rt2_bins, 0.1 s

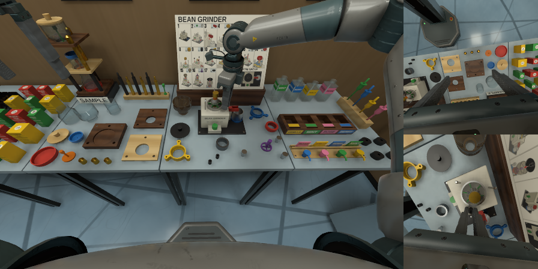R 623 -111 118, 0 0 -100, 86 -50 0, 14. L 479 408 351, 0 0 -100, 0 100 0, 128. Base. Camera 131 1 544, 61 -1 -79, -1 -100 0

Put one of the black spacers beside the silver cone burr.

0 128 128 128 128 128 128 232 128 128 128 128 128 128 0 128 128 128
